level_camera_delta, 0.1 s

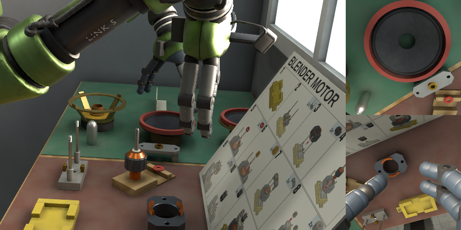R 56 219 585, 4 100 2, -27 3 -96, 36, tips 0 -27 145, 12 26 147, -12 26 147. L 12 332 1000, -1 100 0, 71 1 -70, 126, tips 0 79 143, 12 -78 144, -12 -78 145. Base. Camera 437, 3 35 94, 100 -7 0

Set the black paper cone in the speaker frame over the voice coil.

R500500500500500500501t500500500i500500499m500500499 L504501499500500499500t500501500i500499499m500499499 B500500500
